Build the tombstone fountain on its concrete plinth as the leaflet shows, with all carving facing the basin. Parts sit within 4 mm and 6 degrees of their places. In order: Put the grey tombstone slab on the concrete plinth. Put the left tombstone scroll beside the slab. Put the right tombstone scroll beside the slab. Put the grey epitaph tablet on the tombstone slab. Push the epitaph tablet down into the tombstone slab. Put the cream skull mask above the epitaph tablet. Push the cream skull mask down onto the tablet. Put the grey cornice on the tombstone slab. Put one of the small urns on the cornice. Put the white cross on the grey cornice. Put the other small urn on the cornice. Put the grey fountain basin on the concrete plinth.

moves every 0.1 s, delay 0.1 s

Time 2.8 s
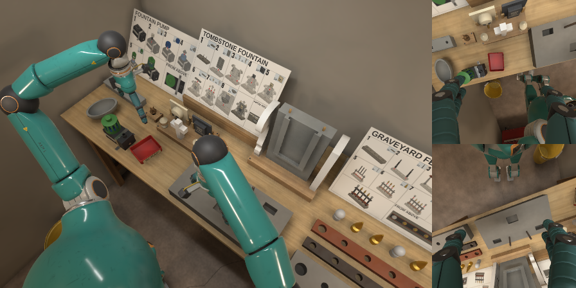C557 R494682326500600500443500582126t500425646i512574647m488574647e525645261 L431679406500600501556500417126t500575645i512426647m488426647e365647381

hold
R500497500e503504504 L500497500e499502505
R499490499e508507510 L499490499e498501512
R499482499500500499500e508504513 L499482499500500499500e497496514
R499475499e504498514 L499475499501500499500e498488511
R498470499501500499500e501493513 L498471499e500482506
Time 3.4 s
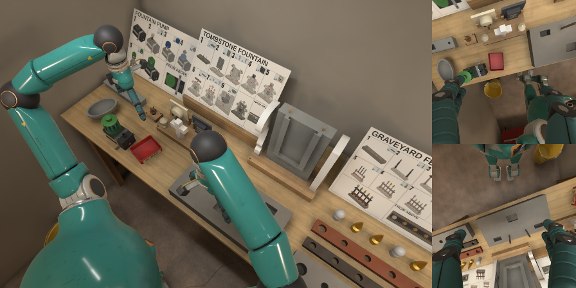C557 R494676325501600500443501582126t500425646i512574647m488574647e528647264 L430673406501600501556500417126t500575645i512426647m488426647e364646385

R499473499e499489508 L499474499e500479502
R499478499e497487505 L499478499e498478500
R500480500e496486503 L499479500500500499500e497476498
R500479500e494482499 L500479500e497473495
R500481500e493481497 L500481501500500500500e499471493
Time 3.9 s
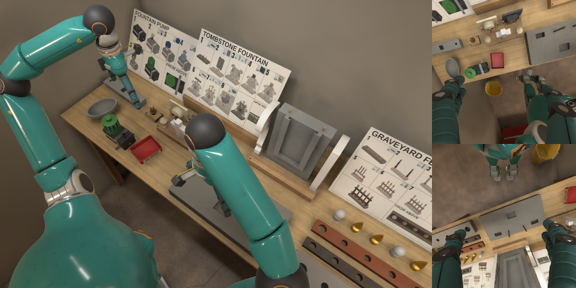C557 R493662325502600501443500582126t500425646i512574647m488574647e527641268 L429660405502600502556500417126t500575645i512426647m488426647e364635386

R502486501499500500500e494483495 L501485501500500501500e500471493
R503495502499500501500e495488495 L503494502499500501500e500474494
R503502502 L504502503499500501500e502486498
R503504502499500501500
hold
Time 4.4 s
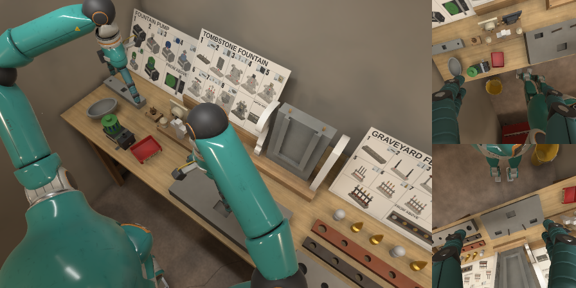C557 R494659326501600500443501582126t500425646i512574647m488574647e524633266 L431656406500600500556500417126t500575645i512426647m488426647e364621382

hold
hold
R499499499 B502501500
B512505500
B527512500
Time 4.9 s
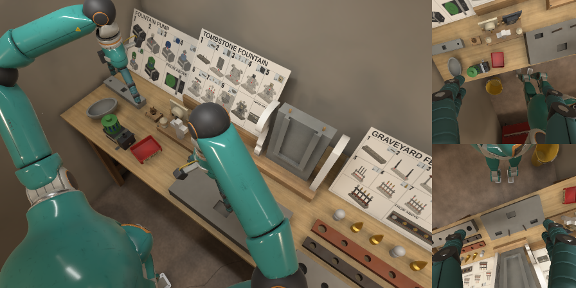C557 R494658326500600499443501582126t500425646i512574647m488574647e524634266 L431655406500600501556500417126t500575645i512426647m488426647e364622383

B539518500
B545521501
B544520501
B536517500
B522510500
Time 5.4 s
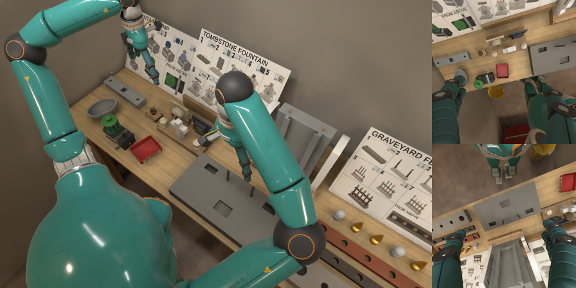C557 R507659347500600499443501582126t500425646i512574647m488574647e535634285 L443656428500600500556500417126t500575645i512426647m488426647e375622401

hold
hold
hold
hold
hold
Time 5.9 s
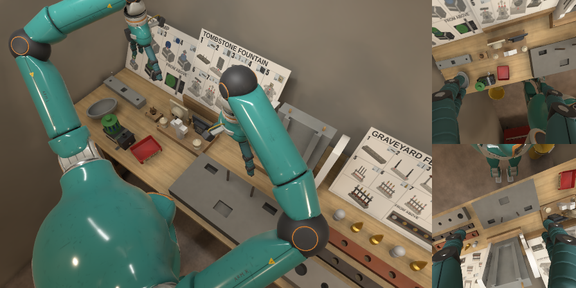C557 R508658349500600500443501582126t500425646i512574647m488574647e538634290 L444655429500600501556500417126t500575645i512426647m488426647e378622406

hold
hold
hold
hold
hold
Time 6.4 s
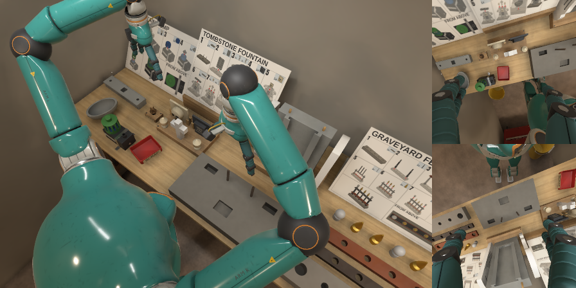C557 R508658349500600499443501582126t500425646i512574647m488574647e538634290 L445655430500600501556500417126t500575645i512426647m488426647e378622406

Lt500493500i500507500m500507500
L500499500t500488500i500512500m500512500
Lt500489500i500511500m500511500
Lt500491500i500511500m500511500
Lt500493500i500511500m500511500
